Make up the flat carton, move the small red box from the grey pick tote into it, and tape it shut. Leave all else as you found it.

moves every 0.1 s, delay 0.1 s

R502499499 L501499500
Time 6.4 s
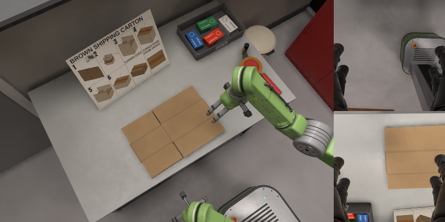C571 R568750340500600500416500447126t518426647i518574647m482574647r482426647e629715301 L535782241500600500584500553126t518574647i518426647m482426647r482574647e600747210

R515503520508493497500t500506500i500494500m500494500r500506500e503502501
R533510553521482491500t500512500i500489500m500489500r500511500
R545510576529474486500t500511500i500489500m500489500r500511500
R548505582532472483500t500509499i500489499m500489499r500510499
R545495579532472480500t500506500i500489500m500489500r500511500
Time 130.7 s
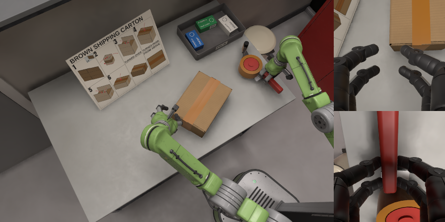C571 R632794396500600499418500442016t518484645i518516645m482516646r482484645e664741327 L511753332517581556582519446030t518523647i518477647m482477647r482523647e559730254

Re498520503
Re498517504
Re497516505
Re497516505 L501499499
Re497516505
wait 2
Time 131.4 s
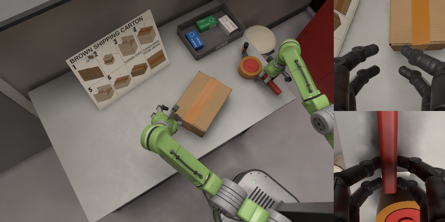C571 R632797396500600500418500442016t518484645i518515645m482515645r482484645e664743326 L511752331517581556582520446030t518523647i518477647m482477647r482523647e559729255

R500500499t500510496i501484493m501484493r501517493
Rt500499500i500499500m500499500r500501500
Ri500501500m500501500r500499500
Rt500499500i500502500m500502500r500499500
Rt500499500i500502500m500502500r500499500
Rt500498500i500502500m500502500r500499500
Rt500491500i500509500m500510500r500491500
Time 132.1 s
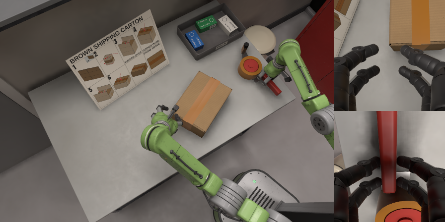C571 R632798396500600500418500442022t518481645i518518646m482518646r482481646e664743326 L511752331517581556582520446030t518523647i518477647m482477647r482523647e559729255

Rt500490501i500510501m500510501r500491501
Rt500493501
hold
R501488499i500502500m500502500 L502498493
R501469499r500499500 L504495484
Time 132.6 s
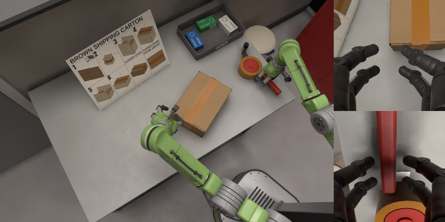C571 R632797396500600500418500442041t518471646i518528647m482528647r482472647e664743326 L511752331517581556582520446030t518523647i518477647m482477647r482523647e559729255

R500455499 L505492475
R500453499 L506491471
R501455499499500500500e496479509 L507491470
R501457499 L507491470
R501467500 L505493477
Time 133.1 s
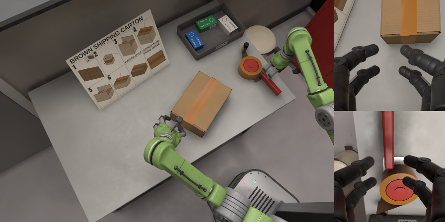C571 R632776396500600500418500442041t518471646i518529646m482529646r482471647e663733327 L514749319516581556582520447030t518523647i518477647m482477647r482523647e563732248

R500483499 L503496488
R500495499
hold
hold
hold
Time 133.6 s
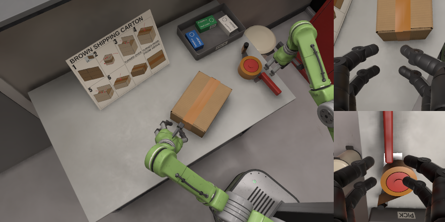C571 R631770396500600500418500442041t518471646i518529646m482529646r482471647e663728329 L515747315517581556582520446030t518523647i518477647m482477647r482523647e564731245

L501499498
hold
hold
hold
hold
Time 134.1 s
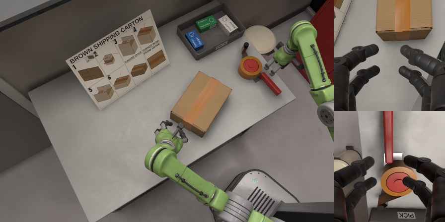C571 R632770396500600500418500442041t518471646i518529646m482529646r482471647e663728329 L515747314517581556582520446030t518523647i518477647m482477647r482523647e564731245

hold
R501499499
hold
hold
hold
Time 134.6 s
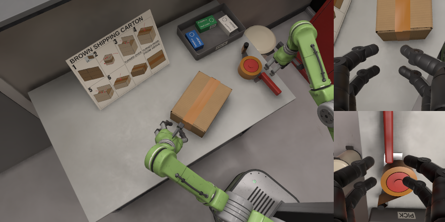C571 R632770396500600500418500442041t518471646i518529646m482529646r482471647e663728329 L515747314517581556582520446030t518523647i518477647m482477647r482523647e564731245

done
